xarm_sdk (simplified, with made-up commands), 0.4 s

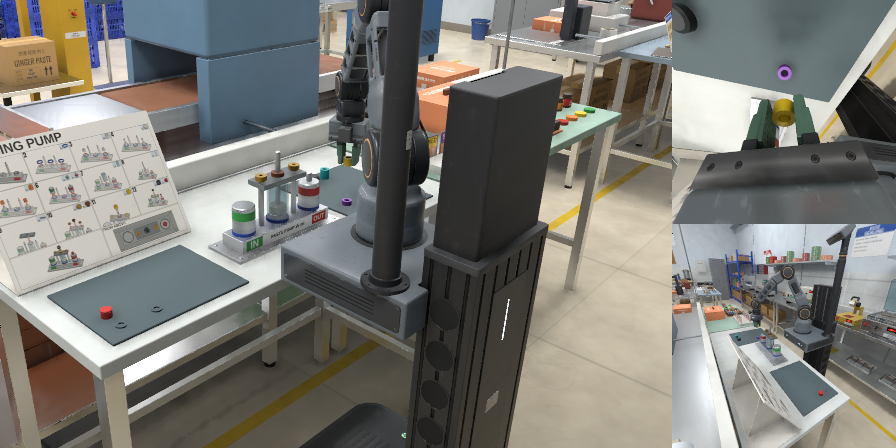R 373 -234 126, 0 -1 -100, -91 -41 0, 25. Base. Camera -704 1056 730, 59 -69 -43, -75 -66 4
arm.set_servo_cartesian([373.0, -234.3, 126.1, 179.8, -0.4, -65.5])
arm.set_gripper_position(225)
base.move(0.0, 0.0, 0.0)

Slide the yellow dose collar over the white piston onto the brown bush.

arm.set_servo_cartesian([376.2, -135.3, 215.4, 180.3, 0.1, -53.4])
arm.set_gripper_position(179)
